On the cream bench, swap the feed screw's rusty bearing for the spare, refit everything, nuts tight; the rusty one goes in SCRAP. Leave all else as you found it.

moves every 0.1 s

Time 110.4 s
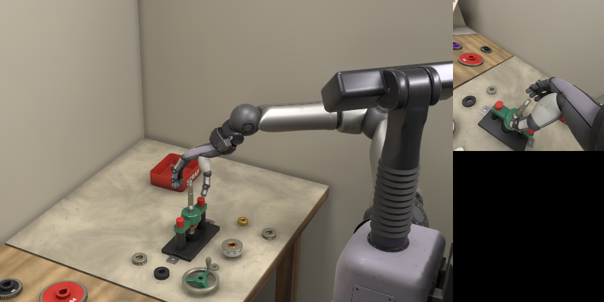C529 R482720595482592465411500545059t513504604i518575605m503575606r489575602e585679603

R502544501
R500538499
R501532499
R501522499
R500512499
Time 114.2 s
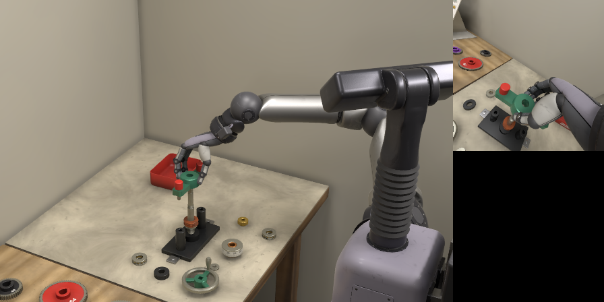C529 R482710595483592465411500545037t512515605i518565605m503565605r489558603e585677602

R506466508
R512470519
R520480535
R526492546
R530507552
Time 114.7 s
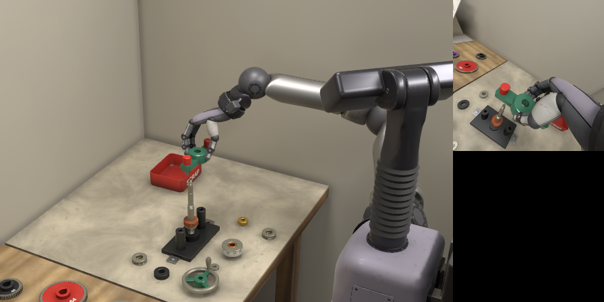C529 R487700605483592465411500545037t512515605i518565605m503565605r489558603e588677602

R530518553
R528531549
R524541543
R520549536
R517554529
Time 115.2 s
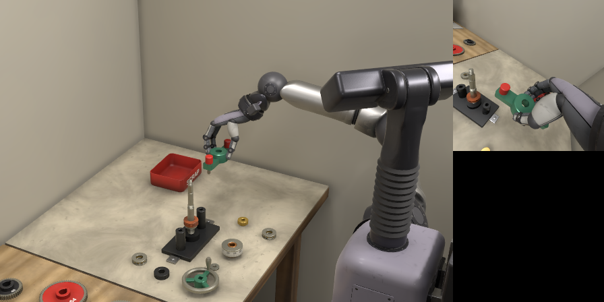C529 R498714625483592465411500545037t512515605i518565605m503565605r489558603e595687604

R513558521
R510559514
R506555508
R504550504e501516502
R502541502e498513502
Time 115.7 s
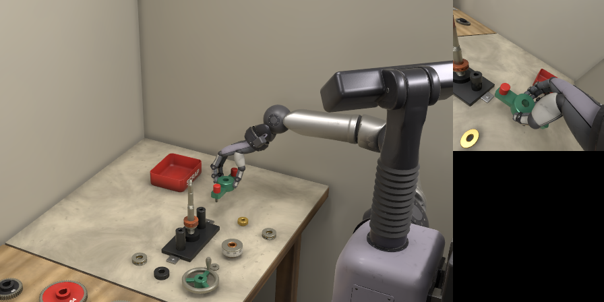C529 R502738632483592465411500545037t512515605i518565605m503565605r489558603e597694604

R502535501e498508501
R501526500
R501519499
R500510498
hold
